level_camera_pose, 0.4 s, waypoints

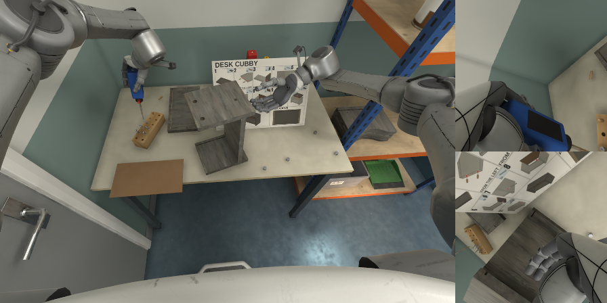R 98 487 555, -94 -9 -34, -9 100 -1, 44, tips 14 20 134, 25 80 135, 6 81 135, -11 81 131. L -357 528 653, -44 88 -21, 49 4 -87, 28, tips 15 -29 133, 28 -78 136, 4 -68 134, -11 -63 131. Base. Head -5 56. Camera 1570, 0 83 56, 100 0 0
R525622389406491466491600499044t500500500i500500500m500500500r500500500 L411632413456588479549504413028t500500500i500500500m500500500r500500500 B500500500 E500500

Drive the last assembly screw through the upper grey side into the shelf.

Ri500501499 L412631410459591490550513414012t505447469i493543481m502512495r500505497
